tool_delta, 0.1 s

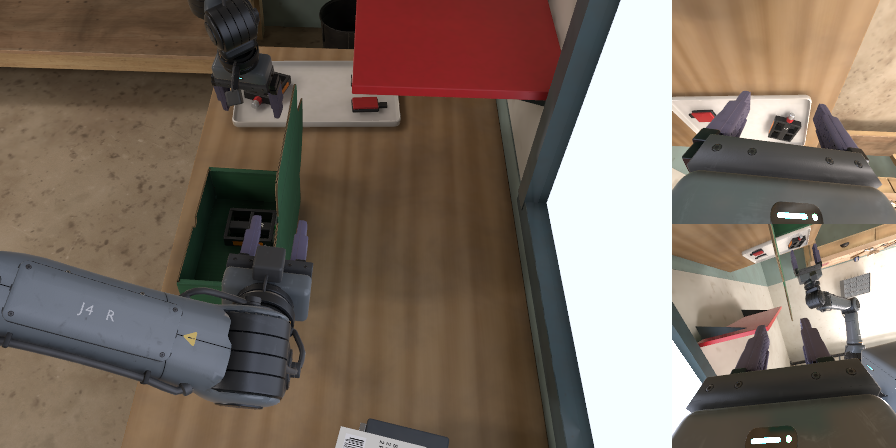R -70 649 520, 6 20 98, -99 -9 8, 45. L -156 836 976, 5 98 20, -97 1 23, 89. Base. Camera 937, 0 77 64, 100 0 0

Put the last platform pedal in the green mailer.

R500500500 L445515519501492505500 B500500500
